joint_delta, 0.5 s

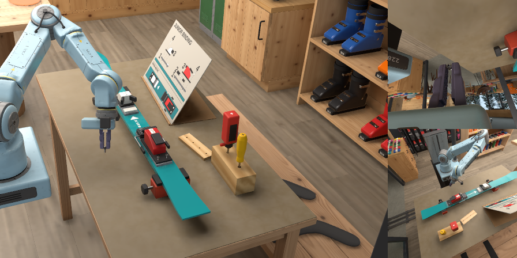R joints 122 -64 98 136 -110 -56 -114, 378 -63 116, -17 -41 -90, 93 -38 0, 8. Torso joints 569. Base. Camera 39 -1388 1069, 37 75 -55, 91 -41 5

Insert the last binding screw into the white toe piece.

R451626457477579362752492 B500500500
